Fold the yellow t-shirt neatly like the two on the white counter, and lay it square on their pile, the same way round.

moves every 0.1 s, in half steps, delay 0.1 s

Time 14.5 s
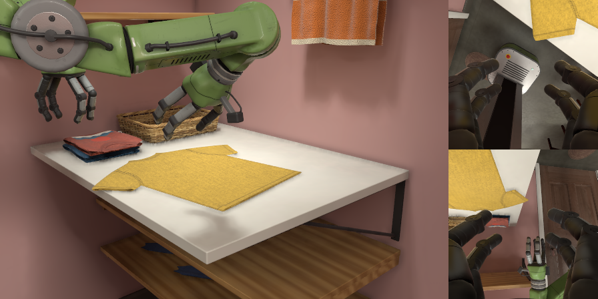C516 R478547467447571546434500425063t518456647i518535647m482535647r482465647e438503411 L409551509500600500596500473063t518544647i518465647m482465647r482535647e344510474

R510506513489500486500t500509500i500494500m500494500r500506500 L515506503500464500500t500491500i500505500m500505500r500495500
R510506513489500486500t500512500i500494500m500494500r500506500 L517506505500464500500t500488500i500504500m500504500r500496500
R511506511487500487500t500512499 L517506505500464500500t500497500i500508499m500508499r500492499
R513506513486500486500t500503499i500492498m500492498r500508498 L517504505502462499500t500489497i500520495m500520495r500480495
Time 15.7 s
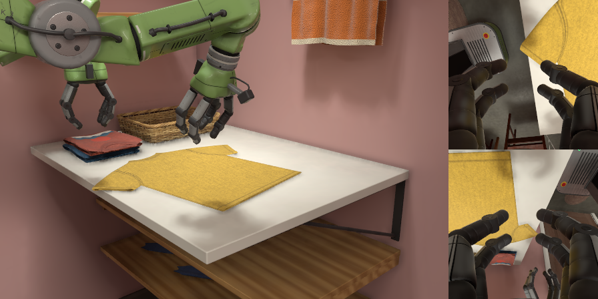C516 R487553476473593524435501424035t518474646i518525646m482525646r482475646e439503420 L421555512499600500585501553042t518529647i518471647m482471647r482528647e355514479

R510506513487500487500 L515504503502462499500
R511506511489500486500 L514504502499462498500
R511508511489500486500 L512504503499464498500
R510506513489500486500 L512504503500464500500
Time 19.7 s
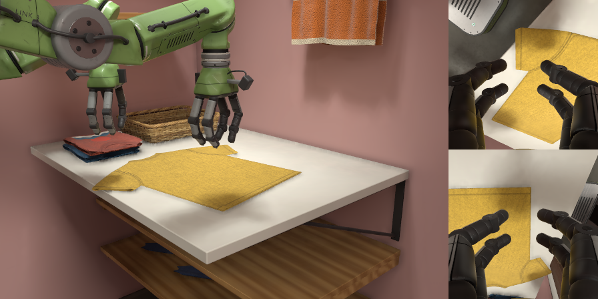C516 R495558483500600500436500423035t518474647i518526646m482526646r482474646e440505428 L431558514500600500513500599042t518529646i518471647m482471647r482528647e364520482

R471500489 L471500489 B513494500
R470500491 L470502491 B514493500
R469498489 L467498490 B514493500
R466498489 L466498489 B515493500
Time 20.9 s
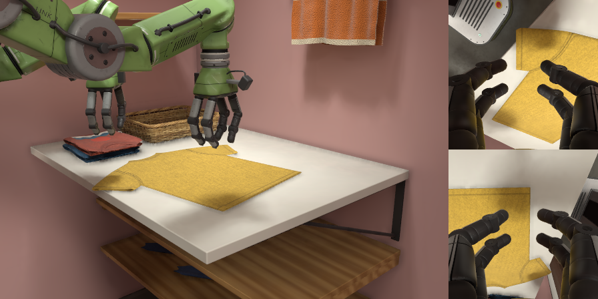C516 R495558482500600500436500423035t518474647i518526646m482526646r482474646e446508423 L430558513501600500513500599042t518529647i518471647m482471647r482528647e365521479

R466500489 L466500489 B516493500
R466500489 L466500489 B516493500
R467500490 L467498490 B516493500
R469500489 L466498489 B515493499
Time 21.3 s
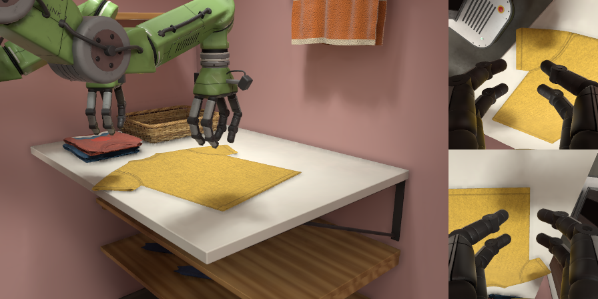C516 R495558482500600500436500423035t518474647i518526646m482526646r482474646e449509422 L430558513501600500513500599042t518529647i518471647m482471647r482528647e366520478

R469500489 L469500489 B514493499
R470498488 L470500488 B513493500
R471498489 L471500489 B513494501
R473500491 L473500491 B513494500
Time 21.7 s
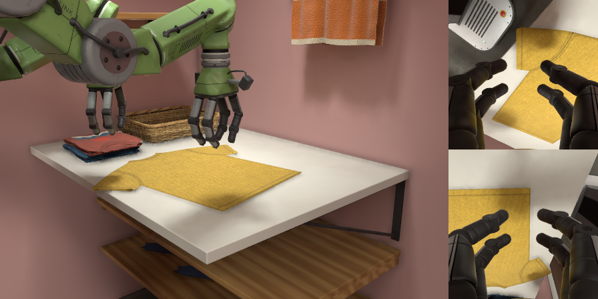C516 R495558482500600500436500423035t518474647i518526646m482526646r482474646e452510420 L431558513500600500513500599042t518529647i518471647m482471647r482528647e367520477

R474500493 L474500493 B512495500
R477498493 L477500493 B511495500
R477500493 L478500492 B510496500
R478498492 L478500492 B509496500
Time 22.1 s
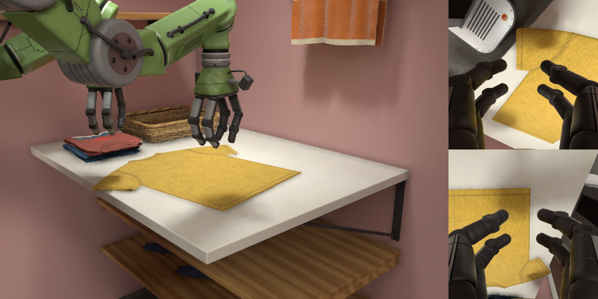C516 R495558482500600500436500423035t518474647i518526646m482526646r482474646e454510418 L431558513500600500513500599042t518529647i518471647m482471647r482528647e367519476

R481500492 L479498493 B508496500
R483498495 L482498494 B507496500
R485500494 L488500494 B506497500
R489500496 L489500496 B505498500
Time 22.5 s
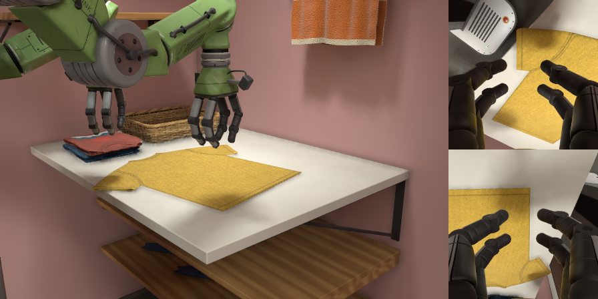C516 R495558482500600500436500423035t518474647i518526646m482526646r482474646e456510417 L430558513500600500513500599042t518529646i518471647m482471647r482528647e368519474

R490500497 L490500497 B504498500
R493498498 L493500498
R495498497 L495500497 B502499500
hold
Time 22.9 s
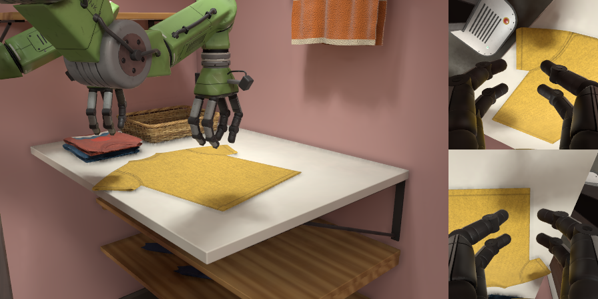C516 R495558482500600500436500423035t518474647i518526646m482526646r482474646e457510417 L431558513500600500513500599042t518529647i518471647m482471647r482528647e368518474

hold
hold
hold
R499510498e500512500 L499510498e500512500
R499528498e500528500 L499528498e500528500
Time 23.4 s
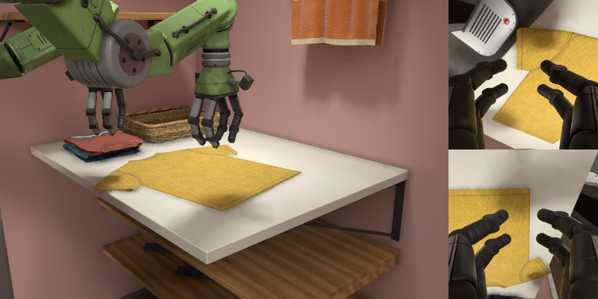C516 R495558482500600500436500423035t518474647i518526646m482526646r482474646e457511417 L431558513500600500513500599042t518529647i518471647m482471647r482528647e368519474

R499544498e500542500 L499544498e500542500
R500550500e500548500 L500550500e500548500
R500552500e500550500 L500552500e500550500
R500544500e500546500 L500546500e500548500
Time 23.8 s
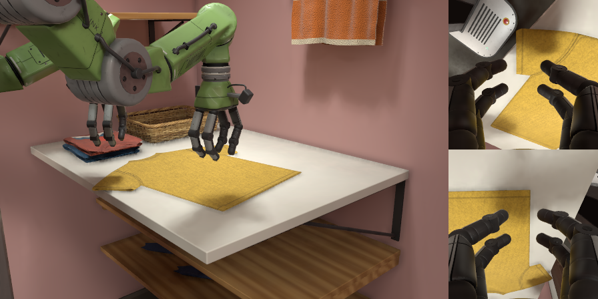C516 R495568482500600500436500423035t518474647i518526646m482526646r482474646e457520417 L431568513500600500513500599042t518529647i518471647m482471647r482528647e368529474

R499530498e500536500 L499530498e500536500
R499512498 L499512498
hold
hold
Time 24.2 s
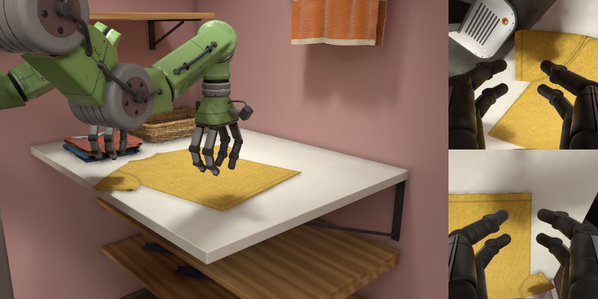C516 R495573482500600500436500423035t518474647i518526646m482526646r482474646e457525417 L431573513500600500513500599042t518529647i518471647m482471647r482528647e368533474

hold
hold
R500504500 L501504502
R500510500 L501510502
R501518502 L502518503
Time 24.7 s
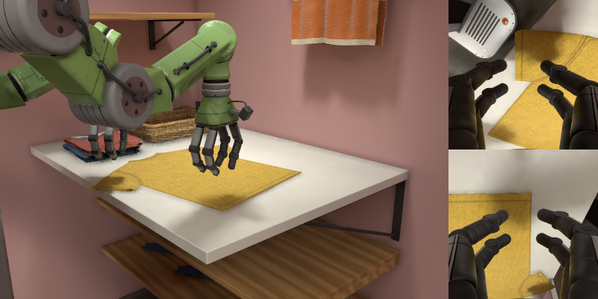C516 R495574482500600500436500423035t518474647i518526646m482526646r482474646e457525417 L431574513500600500513500599042t518529647i518471647m482471647r482528647e368534474

R501524502 L505522503
R501528502 L507528505
R501532502 L507530505
R501534502 L504534505500502500500
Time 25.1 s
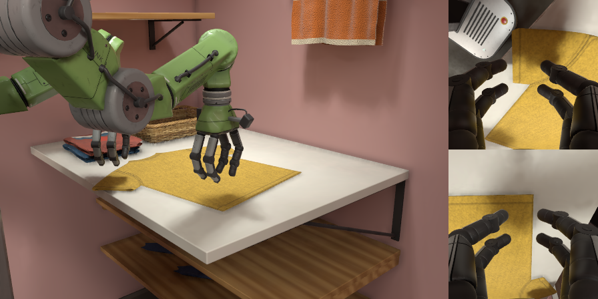C516 R495579483500600500436500423035t518474647i518526646m482526646r482474646e457528417 L432579514500600500513500599042t518529647i518471647m482471647r482528647e369536474

R501534502 L502534503
R500536500 L501534502
R499534498 L500534500
R499530498 L499530498
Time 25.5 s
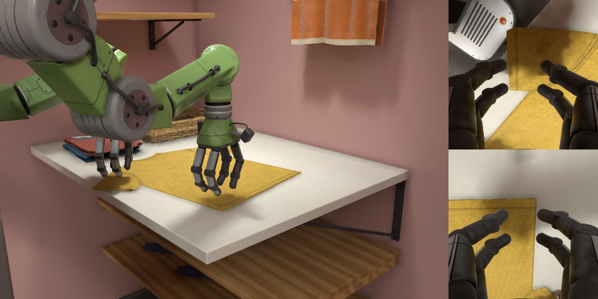C516 R496587483500600500436500423035t518474647i518526646m482526646r482474646e457531417 L433586515500600500514500599042t518529647i518471647m482471647r482528647e369539474

R499524498502500499500 L499524498
R499518498 L499518498
R499514498 L499514498
L499508498
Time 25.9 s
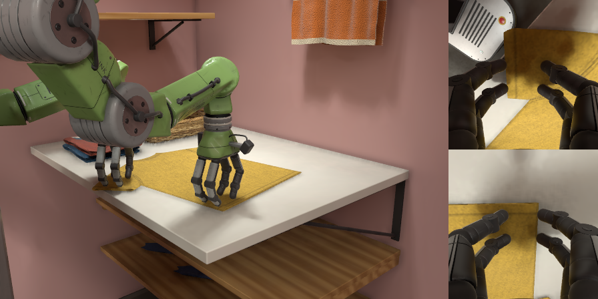C516 R495592483500600500436500423035t518474647i518526646m482526646r482474646e457532416 L432592515500600500514500599042t518529646i518471647m482471647r482528647e368539474

hold
hold
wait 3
R502500499
hold
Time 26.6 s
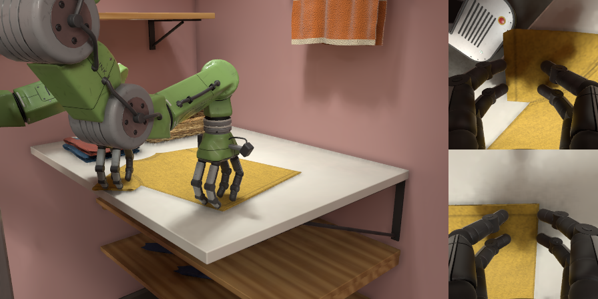C516 R495592483500600500436500423035t518474647i518526646m482526646r482474646e457532416 L432592515500600500514500599042t518529647i518471647m482471647r482528647e368540474

hold
hold
R499502498
L500502500
R500502500
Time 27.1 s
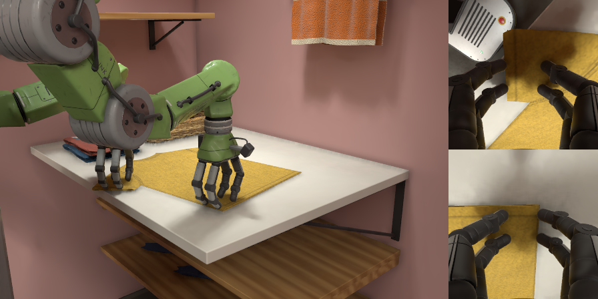C516 R496593483500600500436500423035t518474647i518526646m482526646r482474646e457532416 L433592515500600500514500599042t518529647i518471647m482471647r482528647e368540474

R500502500 L499502498
hold
R499502498 L499502498
R499502498
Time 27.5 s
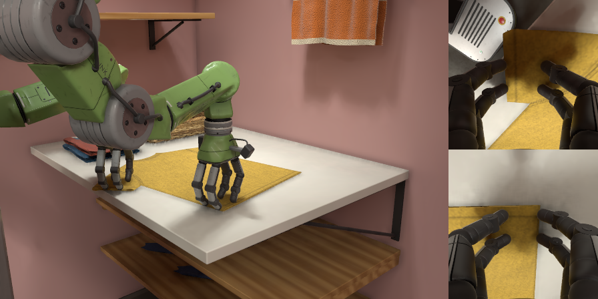C516 R496593483500600500436500423035t518474647i518526646m482526646r482474646e457533416 L432593515500600500514500599042t518529647i518471647m482471647r482528647e368540474

R500502500 L500502500
R500502500
hold
R499502498
Rr500500501
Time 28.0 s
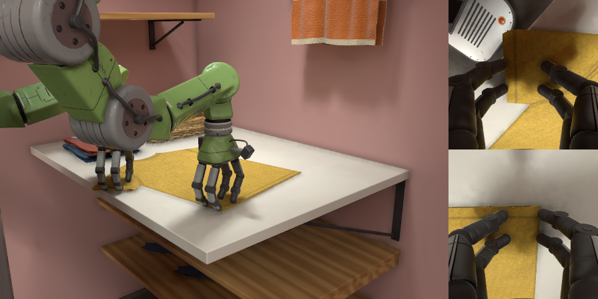C516 R496594483501600500436501423035t518474647i518526646m482526646r482474646e457533416 L432593515500600500514500599042t518529646i518471647m482471647r482528647e368540474

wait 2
L500502500
R499504498
hold
L499502498r500501500
Rr500499500
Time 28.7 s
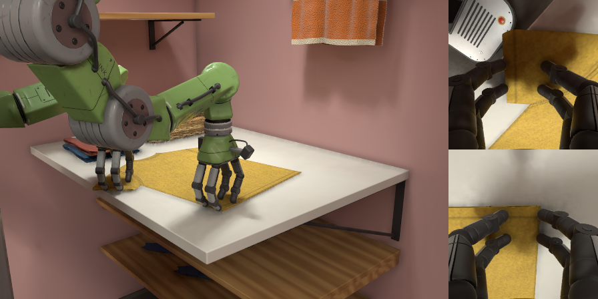C516 R496594483501600501436501423035t518475647i518526646m482526646r482475647e457533416 L432593515500600500514500599041t518529646i518471647m482471647r482528646e368540474

hold
R499504498 Lr500501500
Rt500499499
R499506498 L500504500t500501500
Rt500499500 Lr500502501
R499504498r500500501 L499502498
Rt500503500i500494499m500494499r500506499
Rt500506499i500490498m500490498r500511498
Rr500510498
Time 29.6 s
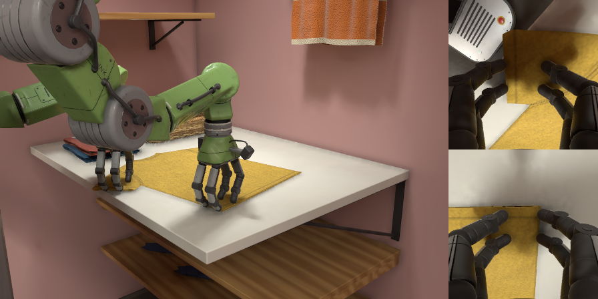C516 R496594483501600501436501423032t518475646i518523646m482523646r482477646e457533416 L432594515500600500514500599042t518529646i518471647m482471647r482529646e368540474

Ri500496499m500496499r500505499
Ri500499500m500499500r500501500
Rt500500501i500501501m500501501r500499501 Lt500500501
Ri500502501m500502501r500498501
Rt500505500i500494499m500494499r500506499 L500502500t500495500i500505500m500505500r500496500
R499504498t500514496i500481493m500481493r500519493 L501502504t500494500r500495500
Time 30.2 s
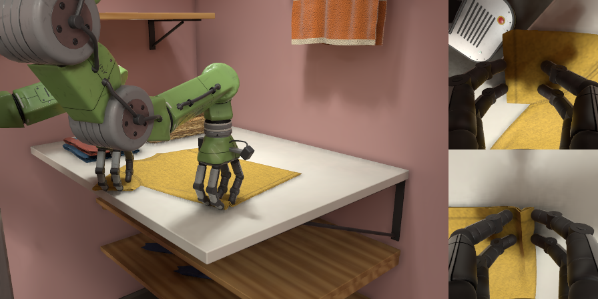C516 R496594483501600501436501423022t518480646i518518645m482518645r482483645e457533416 L432593515500600500514500599041t518529647i518471647m482471647r482529647e368540474

Rt500522490i500470485m500470485r500530485 L501502507t500494500i500505500m500505500r500495500
R500504500t500521490i500473485m500473485r500528485 L499502506t500495500i500505500m500505500r500495500
R501502502i500477488m500475487r500525486 L501502504t500494500i500505500m500505500r500495500
R501502502t500517492 L501502504t500495500i500505500m500505500r500495500
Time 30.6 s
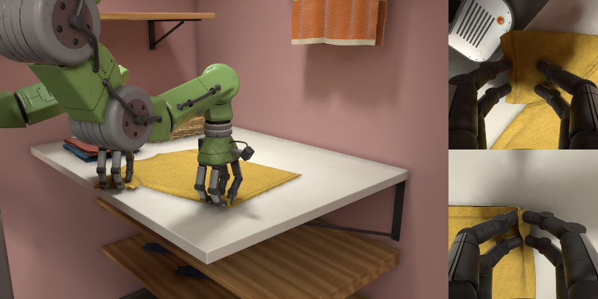C516 R496594483500600500436500423001t518490643i518507641m482509642r482492642e457533417 L433593516500600500514500599028t518522647i518477647m482478647r482523646e369540474

R502502503 L501502507t500495500i500505500m500505500r500495500
Rm500475486r500526486 L501502507t500495500i500505500m500505500r500496500
R504504502t500518492 L501504507t500495500i500505500m500505500r500496500
R504504502t500518491i500476486 L501502507t500495500i500505500m500505500r500496500
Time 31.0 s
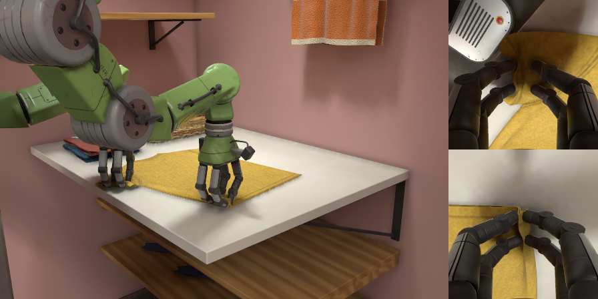C516 R496594484500600500436500423001t519490644i518506642m482508643r482492643e457533417 L433593518500600500514500599016t518515647i518483647m482483647r482517646e370540474

Rm500474485r500527485 L499502506t500495500i500505500m500505500r500496500
R500504500t500519490i500475486m500473485 L499504506t500495500i500505500m500505500r500496501
L501504504t500495500i500506500m500505500r500496501
Rr500527484 Lt500495500i500506500m500505500r500496500
